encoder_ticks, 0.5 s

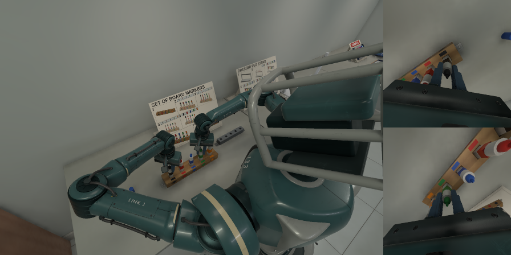R joints 92 14 -103 99 -90 78 120, 405 3 102, 0 0 -100, 58 82 0, 21. L joints 97 47 -109 115 88 -75 -158, 403 182 101, 0 0 -100, 72 70 0, 21. Torso joints 391. Base. Camera -17 331 811, 59 -38 -71, -54 -84 0
3098,2211,879,3171,1027,2931,3408,21,3152,2582,804,3359,3054,1192,247,21,391,0,0,2048

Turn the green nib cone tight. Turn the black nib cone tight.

3098,2211,879,3172,1027,2931,3414,36,3152,2582,804,3359,3054,1192,242,36,391,0,0,2048
